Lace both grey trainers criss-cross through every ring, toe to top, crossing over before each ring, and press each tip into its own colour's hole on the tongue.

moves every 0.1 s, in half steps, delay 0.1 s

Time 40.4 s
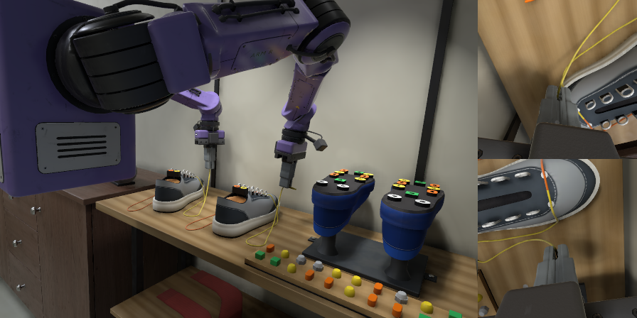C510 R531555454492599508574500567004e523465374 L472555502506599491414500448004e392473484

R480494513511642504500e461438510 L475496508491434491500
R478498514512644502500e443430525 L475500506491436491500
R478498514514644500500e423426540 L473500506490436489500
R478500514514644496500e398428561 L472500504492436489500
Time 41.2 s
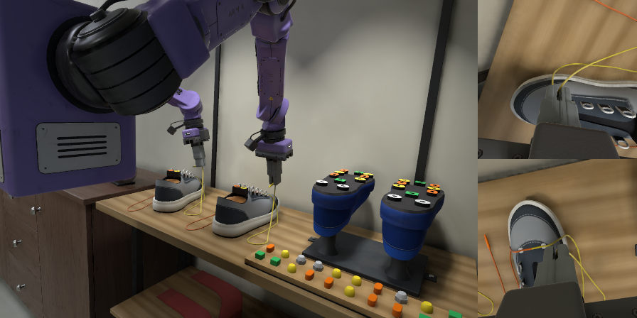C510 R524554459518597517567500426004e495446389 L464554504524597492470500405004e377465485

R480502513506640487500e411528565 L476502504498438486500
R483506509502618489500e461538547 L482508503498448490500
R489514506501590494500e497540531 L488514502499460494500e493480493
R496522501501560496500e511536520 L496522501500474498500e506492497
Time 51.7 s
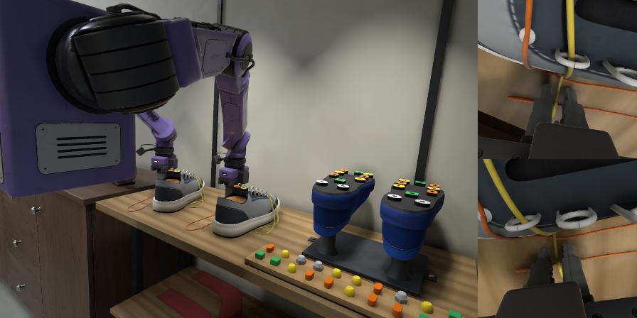C510 R495580472501600500442500418016e488473406 L431580507500600500473500404016e371470487

hold
hold
hold
hold
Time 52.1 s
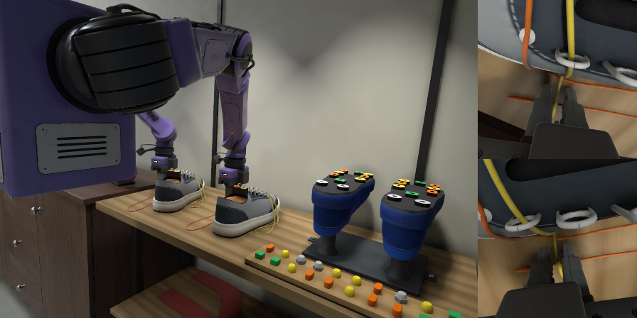C510 R495580472501600500442500418016e488473406 L431580507500600500473500404016e371470487

hold
R500502502500496500500 L500502500500498500500
R499506504500490500500 L500506498500496500500
hold
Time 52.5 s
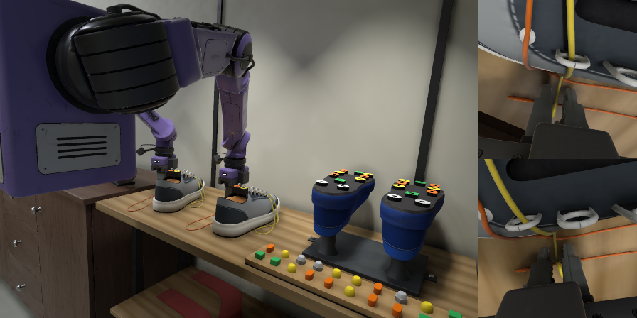C510 R495580472501600500444500417016e488473407 L431580507500600500473500404016e371470487

R499504504500494500484 L500504498500498500484
R500500502
R500500500
hold
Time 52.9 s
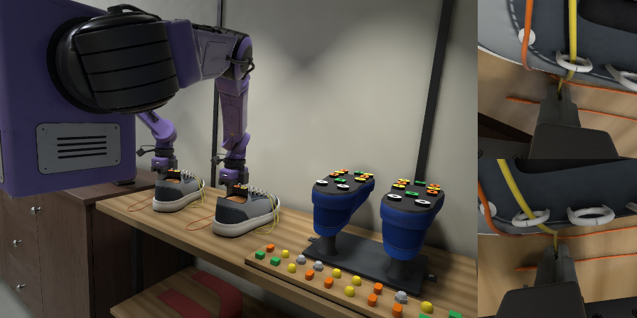C510 R495581473501600500446500416004e488474407 L431581507500600500474500403004e372470487

R500498498500498500500 L500496500
R500482500500494500500 L500482500500494500500
R500464500500486500500 L500464500500486498500e483484497
R504438499500470500500 L502440500500470498500e478468491
R505420495500450498500 L506420499499450496500e477452485
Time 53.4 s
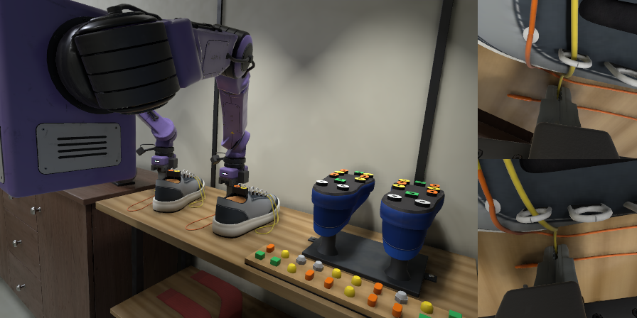C510 R495578473501600500450500414004e489471406 L431578507500600500478500402004e370468487

R513404490499420494500 L516404498501418494500e486434476
R522398484498392488500 L525398494500390490500
R529402479500370486500e537432450 L533402493504368487500
R531412477501360484500e546440444 L537412490506360485500
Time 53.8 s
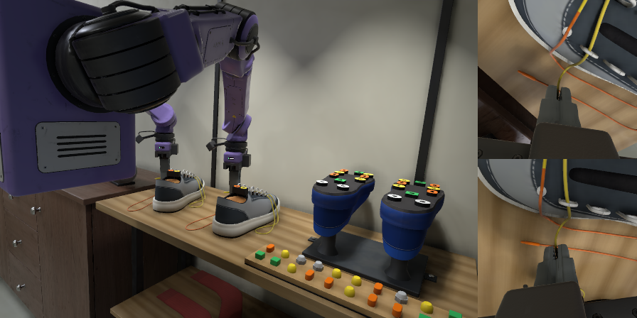C510 R497563471504600501491501400004e492460400 L434563507504600501522500403004e368457482

R531432477503358483500e557452438 L537432490510356486500
R531452479508358485500e565468437 L537452490512356488500
R531472479510358486500e577486433 L535472490513356492500
R529486479513356490500e588506427 L533486491515356494500
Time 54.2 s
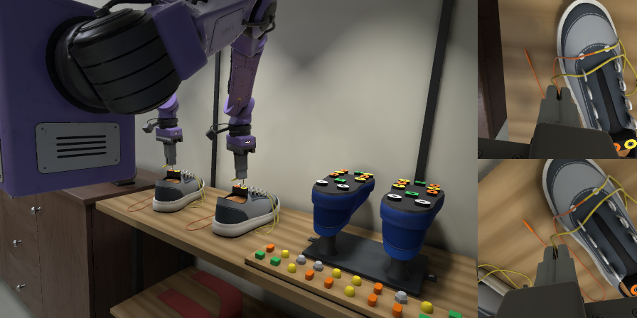C510 R502553468510599509563501423004e502454390 L440553505506599511584501446004e379443472

R529496477513356492500e597526424 L533494489516354498500
R527500476514358496500e601546419 L533498489518354499500
R527500476514360498500e597562420 L532498487517356503500
R525500476514366500500e586574428 L530500487515364504500
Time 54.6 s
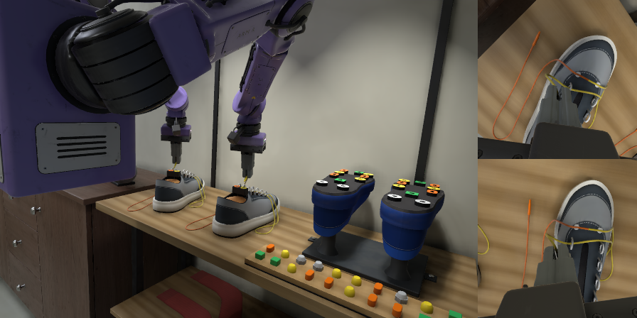C510 R506552464501598521599501490004e518459378 L444552503494598520597501523004e400439458

R520506483510392500500 L522506488511392504500
R511512490506424501500 L515514492507424503500
R504520497504454501500 L505520495502456502500
R498524500502474500500 L500524500500476500500
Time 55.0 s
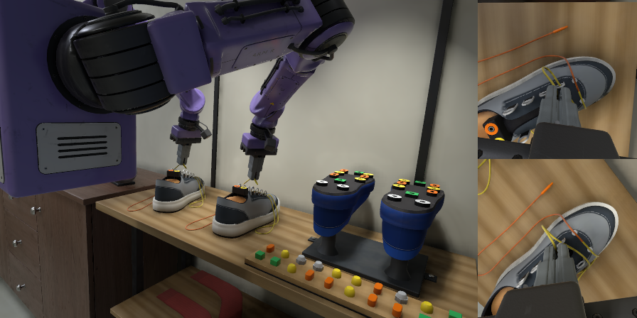C510 R509553461488597523589501545004e525468372 L448553502480596519569500572004e412444452

R498520500 L498520500500488498500
hold
hold
L500500500
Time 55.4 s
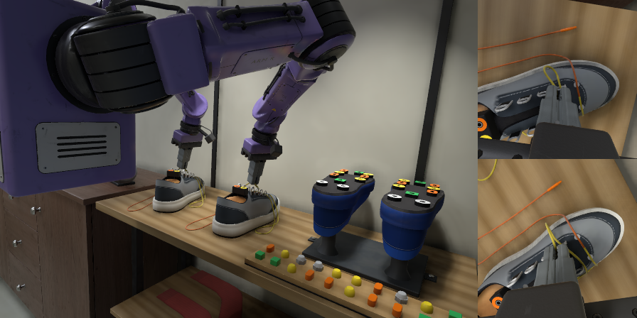C510 R509556462486596522585500552004e526470372 L448556502479596517563500578004e413445453

hold
hold
hold
R503500495498498500500 L504502497
R505502493 L508504497498500498500
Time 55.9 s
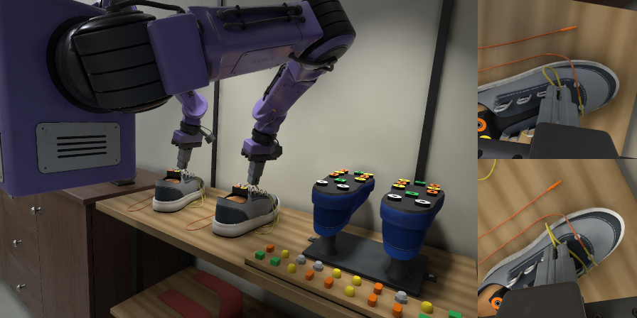C510 R509556462486596522585500552004e526470372 L448556502479596517563500578004e413445453

R508504489498498498500 L511506494
R510506486498500498500 L513508492
R511508482 L515508490498500498500
R509506482495500497500 L514508486497498496500
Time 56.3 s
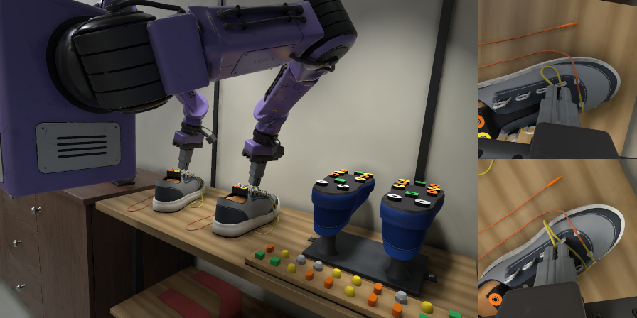C510 R510556460486597521585500553004e526470371 L450557501480597516563500578004e414446453

R507508483489494494500 L514508486494494491500
R504508485482486489500 L510508486489486483500
R502512488473474482500 L506512489482474475500
R500512488470464474500 L504512489479464467500
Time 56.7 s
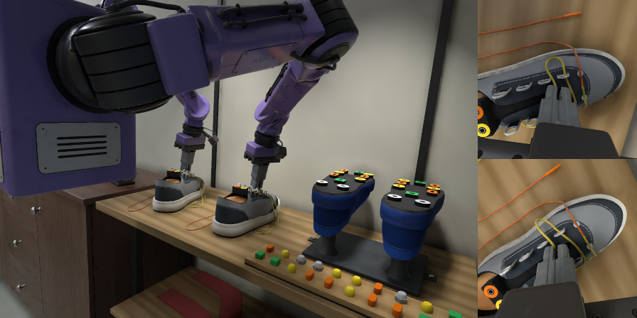C510 R511558457489598515583501556004e525469374 L452558499485598512560500580004e412446455

R500512488469454470500e465500558 L502512489478454463500
R500510488471450472500e467502550 L502510489482450464500
R501506492478460479500 L501506492488460476500
R499502496488476488510 L501504494494476487510
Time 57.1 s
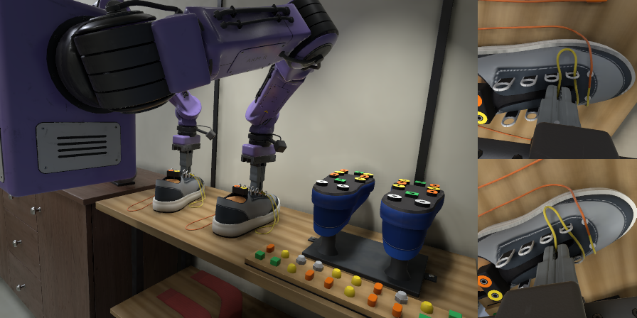C510 R511560455503600497567500574004e520469382 L452560497503600499539500592004e404445462

R500500498495490495509 L502500498497490494509
hold
L500500500
R500498500502500502500 L498498500
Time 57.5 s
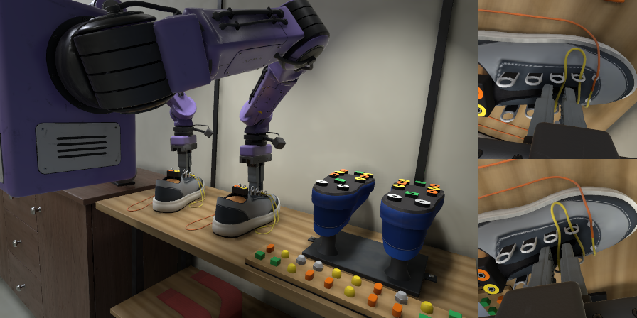C510 R511560455507600494561501579013e519469383 L453560497507600498532500595013e403445462

R500488502505498505500 L498488500501498504500
R500474502507494509500 L498474502504494510500
R500466502508492511500 L500466502504492512500
R504466497508492511500 L504464501504492512500
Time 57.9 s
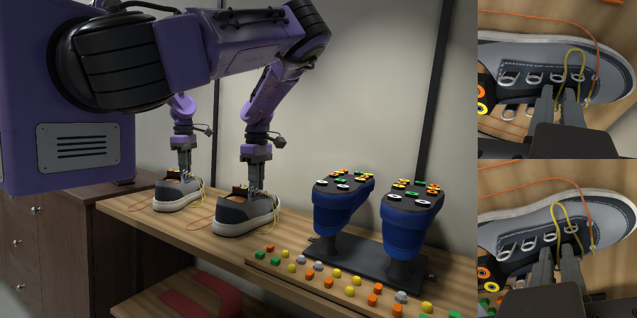C510 R511558455504600497560500580013e520469380 L452558497504600498530500595013e404443460

R514478484 L521476495503494508500
R526490470 L541488490
R534498458 L552498484
R538502458e527502453 L554502481e527518494
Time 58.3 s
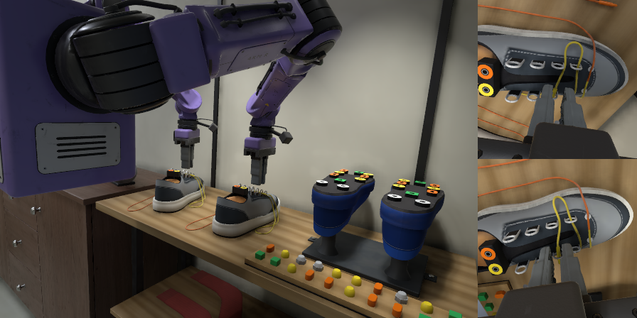C510 R514554453500600500558500582013e523467375 L456554496500600500527500596013e408444457

R527502467e519504467 L540502486
hold
hold
R500498500500500500500
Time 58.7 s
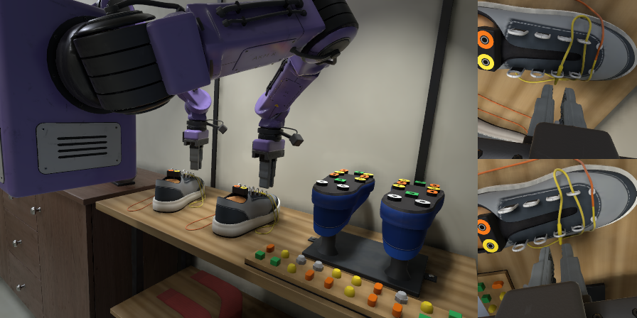C510 R518555448500600500558500582013e526468371 L462555494500600500527500596013e410446456

hold
hold
hold
hold
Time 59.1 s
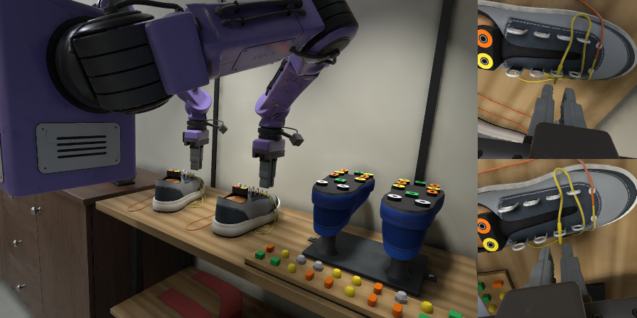C510 R518554448500600500558500582013e526468371 L462555494500600500527500596013e410446456

hold
R501510504 L498510498
R503520506 L497520496
R505530505 L497528494
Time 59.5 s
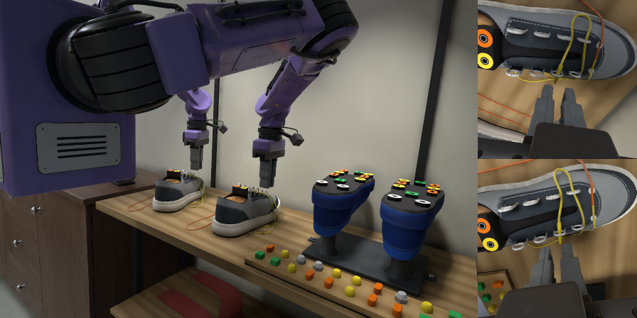C510 R518555448500600500558500582013e526468371 L462555494500600500527500596013e410446456

R505532505 L497532496
R501528504 L498528498
R498524502 L496524499
R498514502
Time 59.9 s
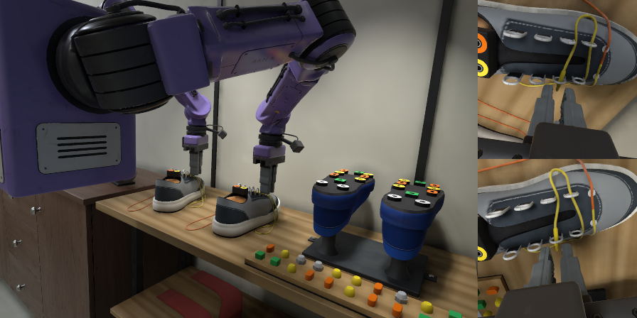C510 R518560449500600500558501582013e526471373 L462560493500600500527500596013e412448457

R498508500500502500487 L498508500500500500487
R500502500
hold
hold
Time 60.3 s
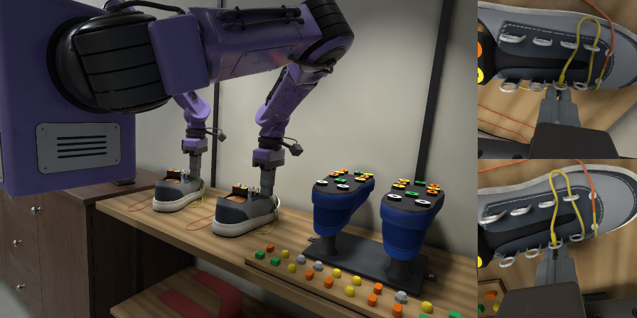C510 R518561449500600500558500581004e526471373 L461561493500600500527500596004e412449457

L502500500
R509500493 L512498496
R520498485 L523498492
R536492474 L541492488
R549480464500500498500 L558480483500500498500
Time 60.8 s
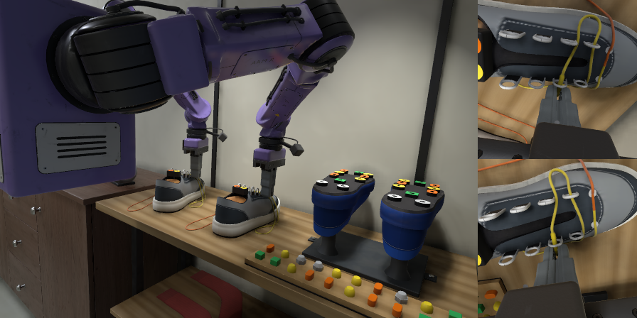C510 R520561448500600500558501581004e527471371 L463561493500600500527500596004e413450457

R564444454495500493500e514476449 L575444476497500492500
R572406444490498487500e509458442 L586404470496500485500
R574374442487500482500 L588372468495500479500
R568370445485500480500 L580368469494500477500
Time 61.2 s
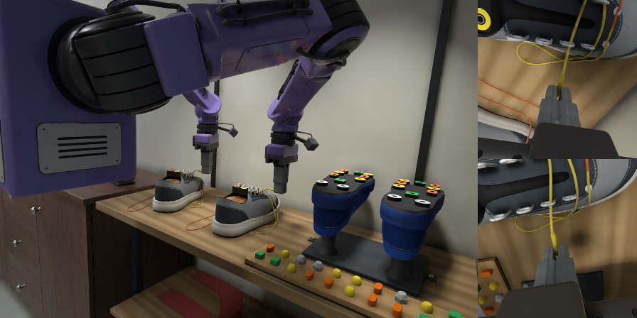C510 R530552441503600497558500581004e528465363 L475552489504600499527500596004e414447454

R546422460487500482500 L555422479493500479500
R525494478488500486500 L531494489493500483500
R506576497490500489500e501526530 L508576499494500487500e501530534
R495632509493500491500e504552548 L493632505496500490500e513554543
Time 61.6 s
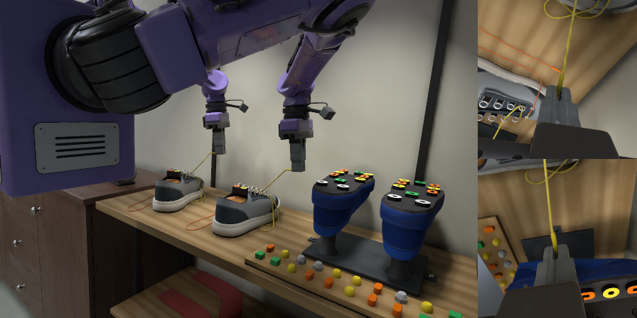C510 R537541434513599491558500581004e527461361 L483541486515599496527500596004e412445454

R490662512e505572556 L485664506499500492500e522572547
R485668510497500496500e501578559 L483670505
R485650508500500498500e498574553 L482650503
R487624508e496564541 L484622502500500498500
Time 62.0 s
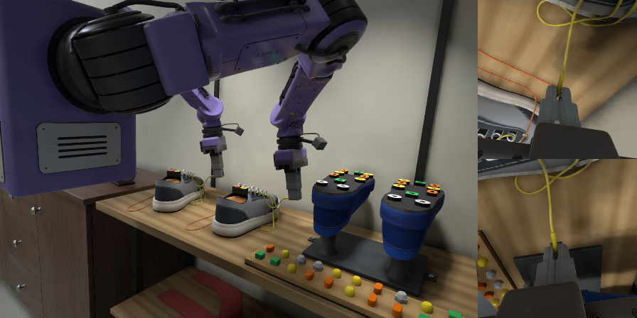C510 R536565436516598487558501581004e527473371 L482565487519598494527500596004e416458461

R489588508502500498500e496550529 L488586504
R492558503e497532519 L490556502
R494530503 L494530501
R498512500502500500512 L498512498502500500512
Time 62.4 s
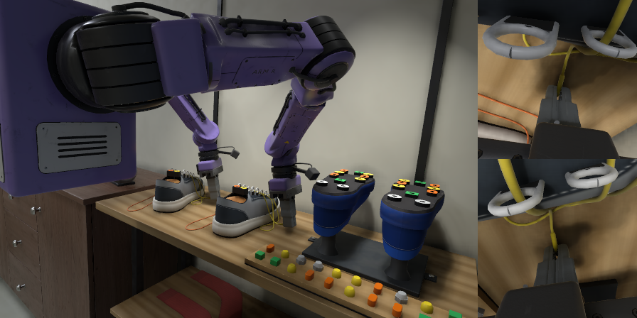C510 R534580437516598487558501581004e527479375 L480579487520598494527501596004e418465464

hold
hold
L500500500
R498500500 L498500500
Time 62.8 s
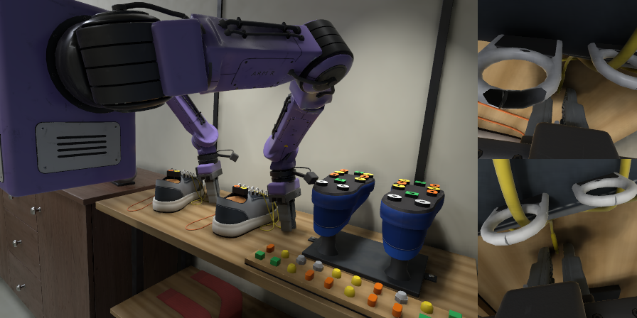C510 R534581437516598488558500581016e527479375 L480580487520598495527500596016e418465464

R491502506503500504500 L490502504501500504500
R483502511506500509500 L481504505502500512500
R473504519511500517500 L469504509505500519500
R467504523516500522500 L461504512508500525500
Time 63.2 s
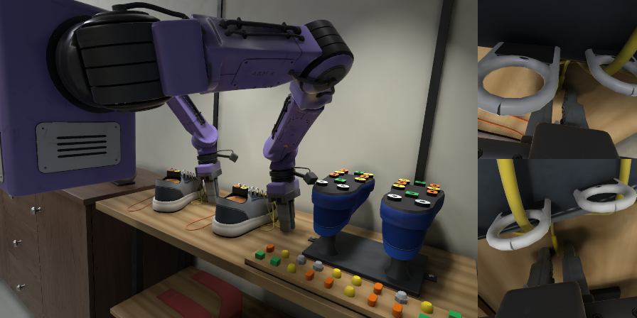C510 R533581438514598490558500581016e527480374 L478581488517598495528500596016e419465463

R466506526518500524500 L459504512508500527500
R467504523516500522500 L461504512508500525500
R475502518 L473502508505500517500
R487500510505500507500
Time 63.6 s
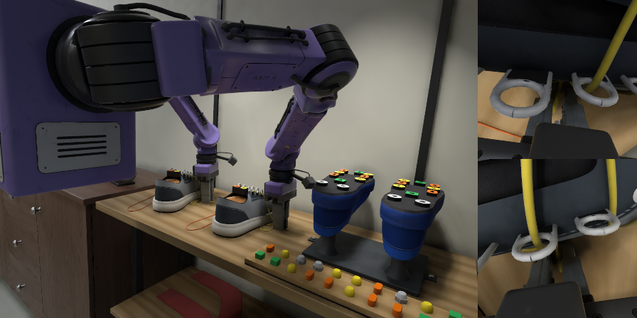C510 R527582442502600498558500581016e529482372 L472581489503600499528500596016e422465459

R495500505
hold
hold
hold
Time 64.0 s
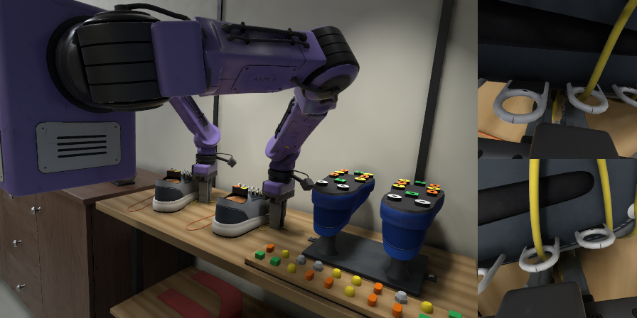C510 R526582443500600500558500581016e529482372 L471582490500600500527500596016e422466458

hold
hold
hold
hold
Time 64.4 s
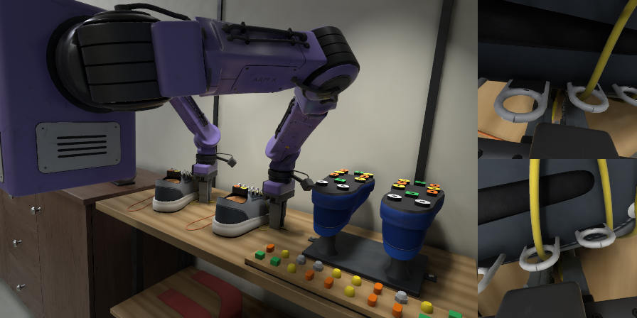C510 R526582443500600500558500581016e529482372 L471582490500600500527500596016e422466458

hold
hold
hold
hold
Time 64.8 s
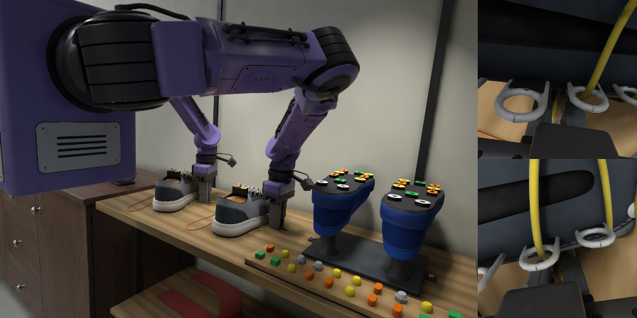C510 R526582443500600500558500581016e529482372 L471582490500600500527500596016e422466458

hold
hold
hold
hold
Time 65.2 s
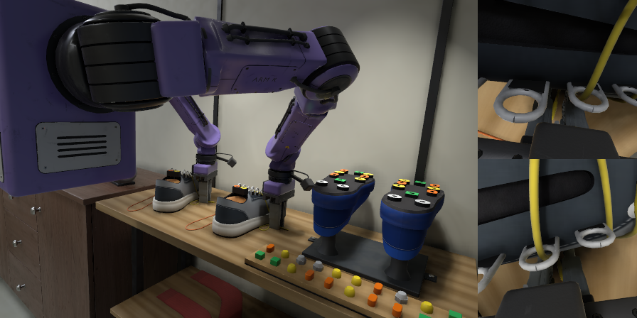C510 R526582443500600500558500581016e529482372 L471582490500600500527500596016e422466458

hold
hold
hold
hold
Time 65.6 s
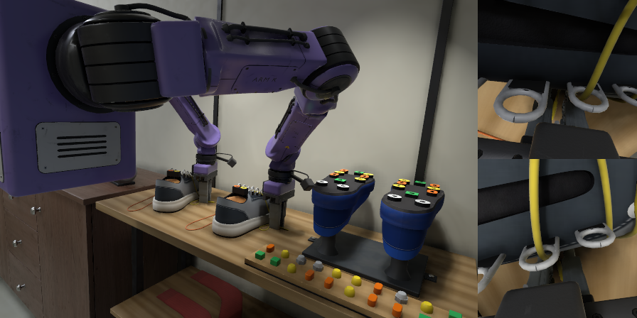C510 R526582443500600500558500581016e529482372 L471582490500600500527500596016e422466458

hold
hold
hold
hold
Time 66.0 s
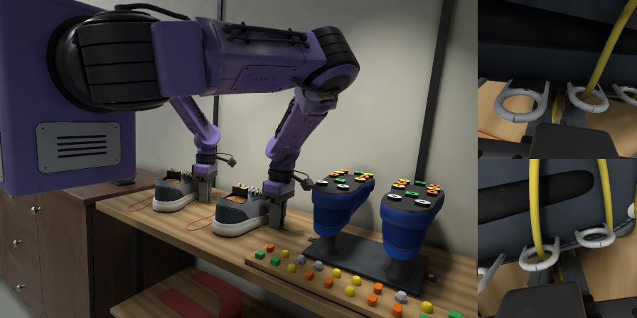C510 R526582443500600500558500581016e529482372 L471582490500600500527500596016e422466458

hold
hold
hold
hold
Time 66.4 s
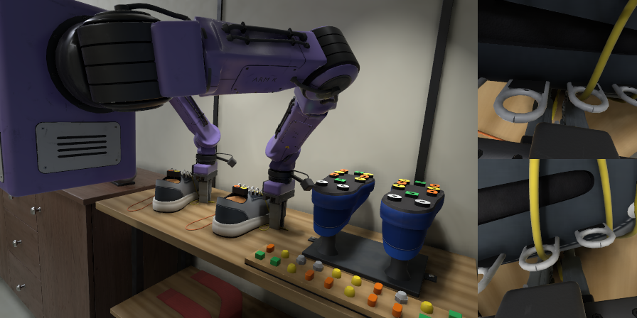C510 R526582443500600500558500581016e529482372 L471582490500600500527500596016e422466458

L498500500
R500500498500502500500 L498502500500502500500
hold
R500500498500502500484 L498502500500502500484
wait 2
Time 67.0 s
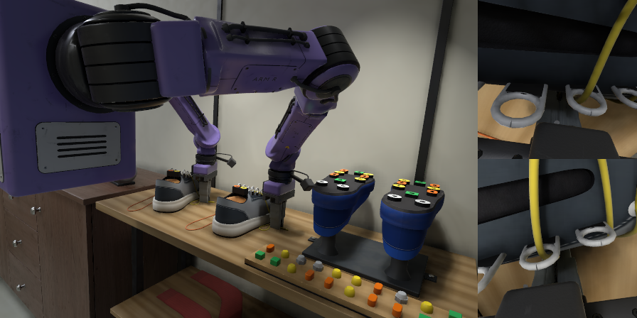C510 R526582443500600500559500581004e529482372 L471582490500600500528500596004e422466459

hold
R500498500 L500498500
R500484500500506500500 L500484500500506500500
R498464500500514500500 L500464500500514500500
R496436501502530502500e503464481 L498436500500530502500
R494414503502550502500e501450478 L494414501503550504500
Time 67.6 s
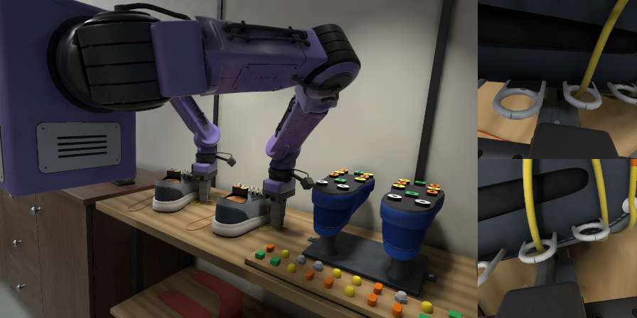C510 R526579443500600500562500578004e529479371 L471579490500600500532500595004e421462458

R489396508505582505500e496434474 L486394502505582505500
R482384515509612507500e487418480 L477384506507612509500
R475388518511632506500e479410481 L471388509510632511500
R473398520515640504500e470408487 L467400511512642510500
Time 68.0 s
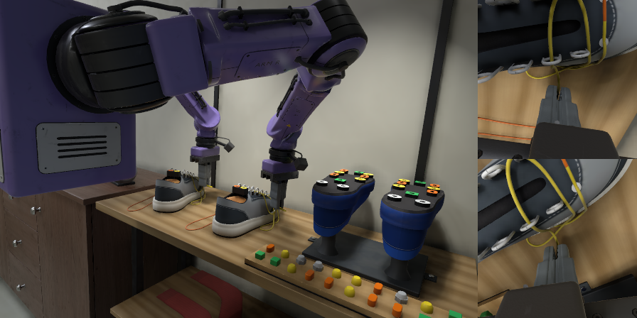C510 R525563444499600504590500543004e528468367 L468563491498600503570499571004e414451458

R471422521516644501500e461410498 L467422511515644508500
R473444520518644499500e447412512 L469444511517644505500e423454522
R475468518517646495500e430412533 L471468509518644501500e420466531
R476484516517644491500e409416555 L473484506520644497500e413480540
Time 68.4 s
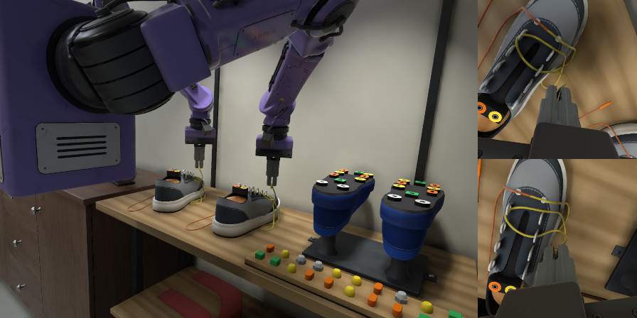C510 R520551447505599513595500468004e520453368 L463551492500599513600499501004e402442460

R476494514516644485500e388422574 L472496504519644491500e403492552
R476498514513644482500e370438589 L474500504518644487500e389508564
R476500512509644480500e361460597 L476502502516642483500e371532579
R478502512507638479500e367484594 L478502501513636482500
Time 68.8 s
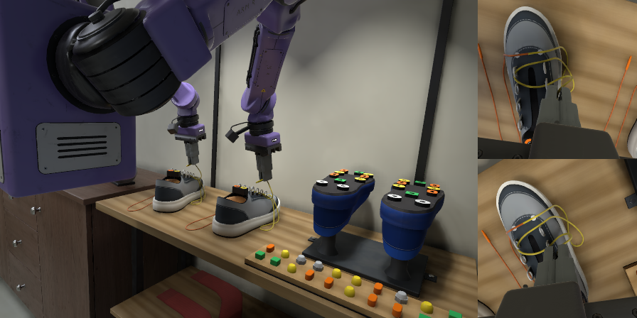C510 R516549449522597510544499410004e502443381 L459549493517597516571499430004e385442470

R483508509503610483500 L482508501508608487500
R491514506502578489500 L488516502505576491500
R496522501501546496500 L496522501503546495500
R502526498502526498500 L502524500502526498500
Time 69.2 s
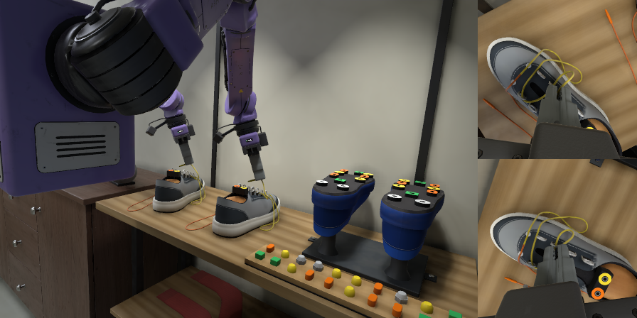C510 R513551451532595496487500401004e488444391 L456551493532595506521499402004e371452479

R502522498 L502518498500514500500
L500510500
R498504500500502500500 L498504500500502500500
R498500500
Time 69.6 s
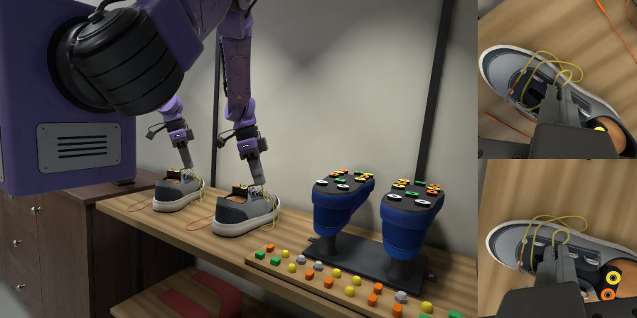C510 R514554451532594494479501402004e487445393 L456554493532595504512500401004e370454481

hold
hold
hold
R496502501500500502500 L496502501500500502500
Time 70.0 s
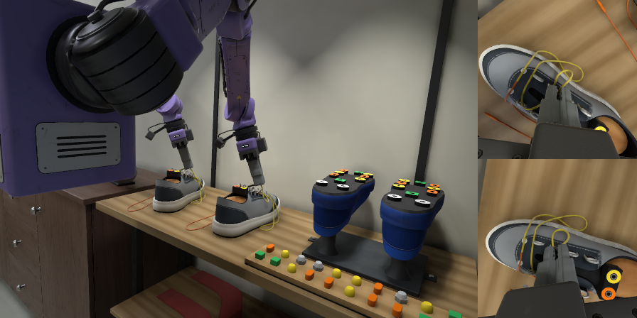C510 R514554451532594493479501402004e487445393 L456554493532595504512500401004e370454480

R492504501 L490502500
R486504502501500504500 L486504498499500504500
R485506504 L481504497
R481506505 L479506497
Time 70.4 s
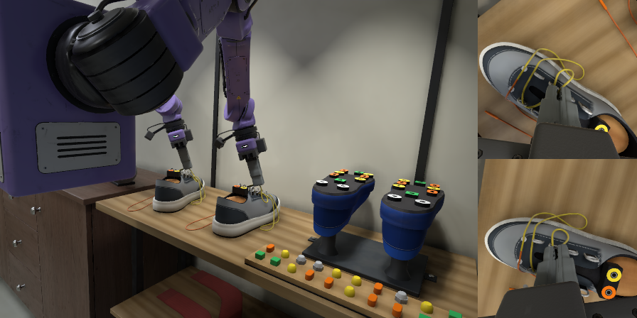C510 R512554451531595494478501402004e487446393 L455554493531595504512500401004e370454480

R481506505501502504500 L479506497501502504500
R482506503502506510500 L481508497500506510500
R484508501505514517500 L485508494499512518500
R488510498508524525500 L489510494498524529500
